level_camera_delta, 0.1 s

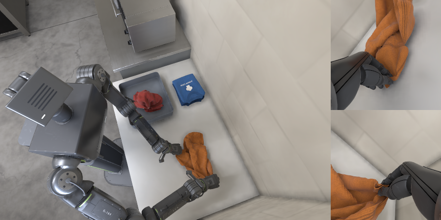R 201 1069 52, 23 97 7, 92 -24 31, 0, tips 13 32 105, 18 44 106, 3 44 107, -11 39 103, -23 40 92. L 13 1194 209, 0 100 0, -100 0 -1, 0, tips 13 -35 106, 18 -44 106, 3 -41 105, -11 -38 102, -23 -40 92. Base. Camera 1208, -5 92 40, 100 5 0

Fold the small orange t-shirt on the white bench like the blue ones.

R502498500t508549462i496469481m502482489r500500500l500501500 L501484503500499499500t509450461i497530482m501513491r500499500l500500500 B500500500
